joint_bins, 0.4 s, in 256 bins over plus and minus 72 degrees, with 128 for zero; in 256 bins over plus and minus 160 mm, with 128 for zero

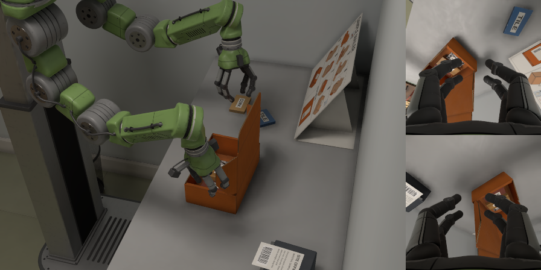R joints 17 1 54 65 131 154 -36, 538 -267 186, 12 23 -97, -79 61 4, 43, tips 18 -29 147, 18 30 147, -18 30 147, -18 -30 147. L joints -4 -17 75 61 65 -138 -74, 516 112 196, 15 -21 -96, 72 69 -4, 42, tips 18 29 147, 18 -29 147, -18 -29 147, -18 29 146. Torso joints 743. Base. Camera 867 -1279 1253, -24 72 -65, 96 29 -4

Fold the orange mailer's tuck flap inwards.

131 128 130 125 134 122 106 100 128 127 128 128 129 128 128 129 128 128 127 128 112 129 146 119 135 107 129 82 128 128 128 128 129 128 128 129 128 128 128 128 128 128 128 128
